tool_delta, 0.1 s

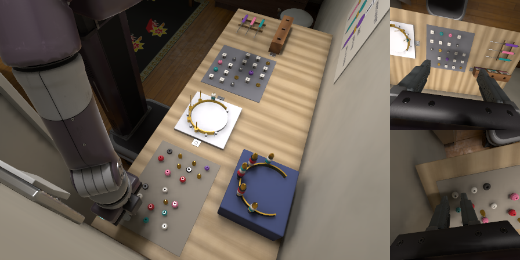R -143 571 144, 0 100 1, 44 -1 90, 25. L 157 337 706, 0 100 0, 45 0 90, 94. Base. Camera 1398, 2 84 54, 100 -3 0

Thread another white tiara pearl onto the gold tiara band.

R500500503500500500500 L500500500 B500500500
